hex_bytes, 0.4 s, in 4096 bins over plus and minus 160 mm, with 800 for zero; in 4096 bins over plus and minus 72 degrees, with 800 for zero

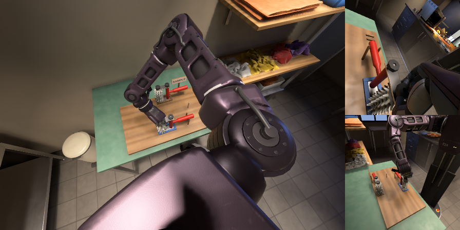R -62 563 269, 0 100 0, 86 0 -52, 12, tips 13 22 90, 15 56 91, 6 36 58, -8 34 52, -17 33 47. Base. Head -39 62. Camera 710, 0 88 47, 100 0 0

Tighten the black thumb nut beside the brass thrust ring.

7F07F68067FE7FDD03FFF8008008008008008008008017DE8027FE7E47F98017E1800800800800800
